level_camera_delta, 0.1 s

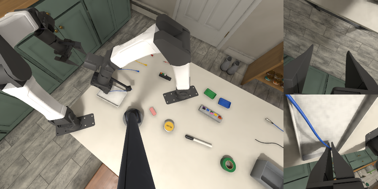R -197 597 245, -49 84 -23, -2 -28 -96, 5. L -331 518 407, 26 96 6, -38 16 -91, 75. Camera 619, 0 93 36, 100 0 0

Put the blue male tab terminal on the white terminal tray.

R497503500500500500495 L500500500500500500500
